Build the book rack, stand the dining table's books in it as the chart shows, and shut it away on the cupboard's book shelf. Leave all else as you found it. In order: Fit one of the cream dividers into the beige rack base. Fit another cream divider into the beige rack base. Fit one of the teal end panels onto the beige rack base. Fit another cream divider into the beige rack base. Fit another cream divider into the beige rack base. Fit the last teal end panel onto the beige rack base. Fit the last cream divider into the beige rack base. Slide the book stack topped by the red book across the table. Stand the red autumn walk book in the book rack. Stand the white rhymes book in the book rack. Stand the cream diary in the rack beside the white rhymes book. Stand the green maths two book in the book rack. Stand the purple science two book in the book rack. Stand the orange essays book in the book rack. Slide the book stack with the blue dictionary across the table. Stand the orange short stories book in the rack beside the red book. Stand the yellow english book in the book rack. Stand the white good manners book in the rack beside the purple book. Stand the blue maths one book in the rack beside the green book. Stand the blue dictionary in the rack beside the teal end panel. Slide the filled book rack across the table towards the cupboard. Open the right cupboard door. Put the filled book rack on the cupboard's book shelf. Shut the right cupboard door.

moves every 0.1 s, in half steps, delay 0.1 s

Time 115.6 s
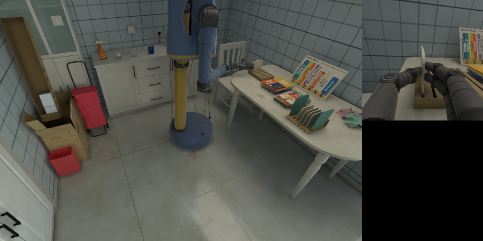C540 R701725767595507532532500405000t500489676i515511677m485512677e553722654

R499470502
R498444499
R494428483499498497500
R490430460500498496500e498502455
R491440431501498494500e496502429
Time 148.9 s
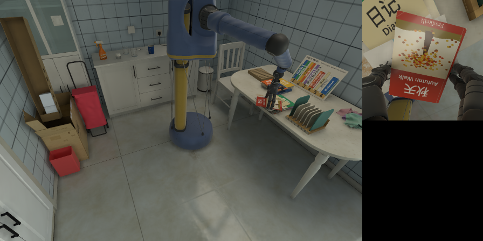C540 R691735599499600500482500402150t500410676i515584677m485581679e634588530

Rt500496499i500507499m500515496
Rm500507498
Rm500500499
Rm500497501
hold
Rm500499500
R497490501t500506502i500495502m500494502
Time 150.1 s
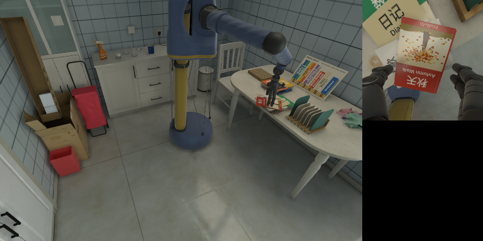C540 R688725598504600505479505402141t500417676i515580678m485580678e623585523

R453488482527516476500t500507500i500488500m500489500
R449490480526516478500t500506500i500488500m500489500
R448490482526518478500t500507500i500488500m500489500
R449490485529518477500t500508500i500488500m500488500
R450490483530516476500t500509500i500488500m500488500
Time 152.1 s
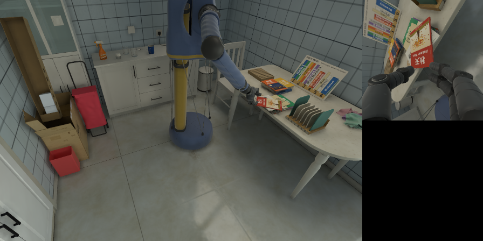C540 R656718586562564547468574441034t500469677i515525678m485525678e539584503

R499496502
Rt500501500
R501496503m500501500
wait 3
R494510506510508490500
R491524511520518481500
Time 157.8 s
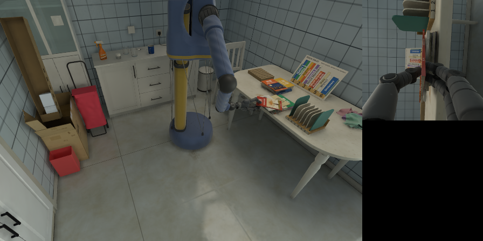C540 R671736596598506520493600502001t500489676i515512678m485512677e571645520

R514426496513498537500
R516428495513498537500
R520430493513498537500
R526432491515498538500
R528434491515498538500
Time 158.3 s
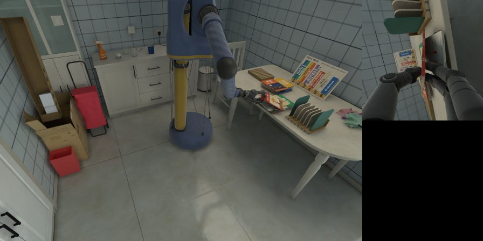C540 R675720594591535523461591514001t500489676i515512678m485512677e563615507

R532436488513498537500
R535438487513498537500
R541442484515500538500
R544444483515500538500
R547448483515500538500
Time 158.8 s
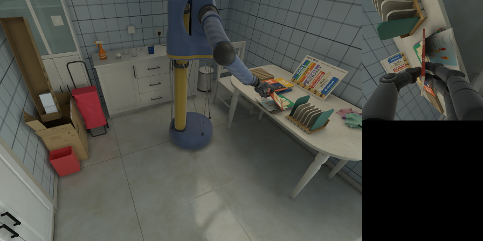C540 R684706591575560529434571525001t500489676i515512678m485512677e555592503

R550452480515500538500
R553456479512500539500
R555460480512498539500
R556464481515500538500
R559464481515500538500t500519491i500481492m500484493
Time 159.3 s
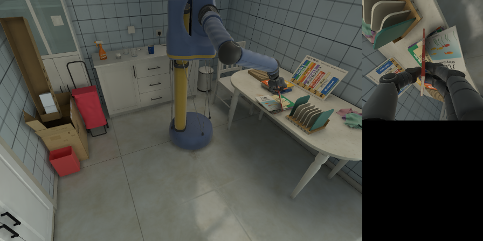C540 R696697587554576537416545530001t500489676i515512678m485512677e562591503

R560464479513500537500
R551464478514502536500e590520516
R509472475515512527500
R464478470514524515500
R427484466514532508500
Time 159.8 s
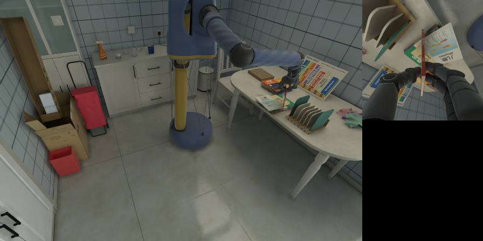C540 R706690579530583547409511540001t500488676i515511678m485512677e578595506

R417486464513536505500
R420494459516536504500
R430500454516536504500
R435508436513536501500
R437514421510536499500
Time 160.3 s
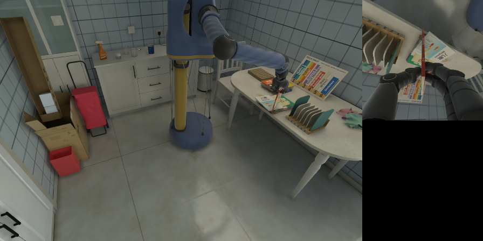C540 R687689568541579545426499567001t500488676i515511678m485512678e554584503

R442520408509534496500
R454522403509532496500e434468507
R477520398506528497500e459482504
R504512395505524496500
R526506397505516496500
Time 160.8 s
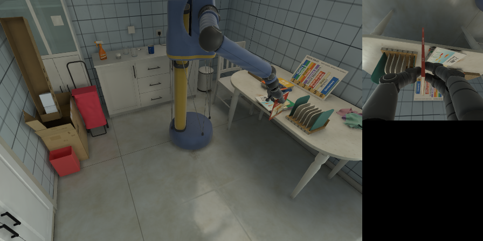C540 R677695542554575537448495585001t500488676i515511678m485512678e535573504

R537500402502512497500
R537496413502510497500
R529496432502508497500
R520496452499506497500
R514494467499506497500
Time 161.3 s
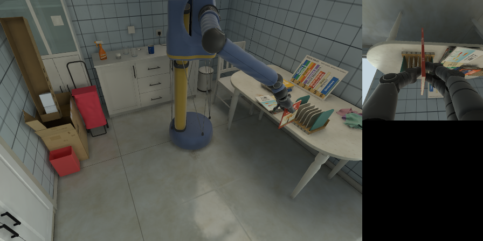C540 R686696519559573534456493590001t500488676i515511678m485513678e539575503

R507494483
R502496492
hold
hold
hold
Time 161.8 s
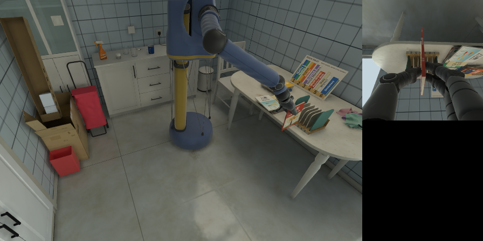C540 R688696515561572533458494591001t500488676i515511678m485513678e540576503

hold
hold
R498494503
hold
hold
hold
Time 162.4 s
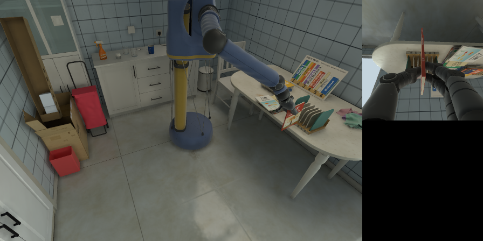C540 R688696515561572533458494591001t500488676i515511678m485513678e540576503

R505516503507500488500
R513532505513498477500
R527528509509498480500
R541510512503496490500
R549498519
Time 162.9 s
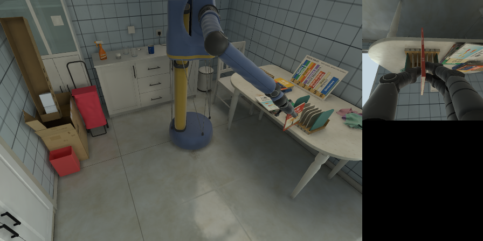C540 R692701516567564538456493590001t500488676i515511678m485513678e543579503

R553492521500496500500
R557490521497496505500
R562486521493494512500
R566484526490494517500
R570482526489494519500
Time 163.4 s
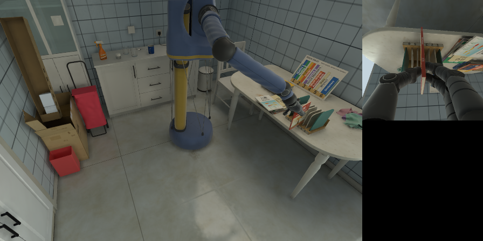C540 R706700521563567539453493588001t500488676i515511678m485513678e555587503

R570482526488494521500
R568484527488494521500e601530513
R555486524490494517500
R546488521492496514500t500519491i500481490m500483492
R533494519494498510500
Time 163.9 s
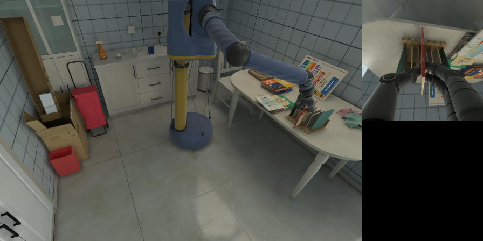C540 R723698527549580536449493586001t500488676i515511678m485512678e575594505

R520500514
R513498510496498503500
hold
hold
R499498502
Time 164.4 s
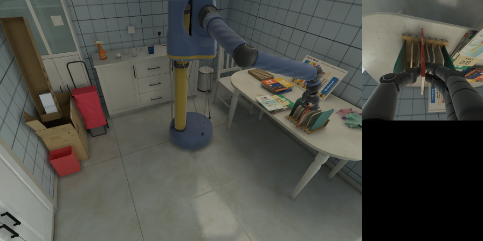C540 R729698530544583534448493585001t500488676i515511677m485512677e584596507

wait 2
Rt500514494i500486494m500488495
Rt500505498i500495498m500496498
Rt500499500i500501500m500501500
Rt500498500i500502500m500502500
Rt500497500i500503500m500503500
R498498503t500496500i500504500m500504500
Rt500491500i500508500m500508500
Rm500505500
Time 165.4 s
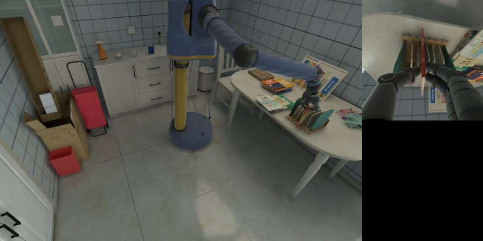C540 R729698530544583534448493585009t500484677i515515678m485516678e585596508

Rm500503500
hold
R492498498i500501500m500501500
R464500475
R434508454501502498500t500504500i500496500m500497500
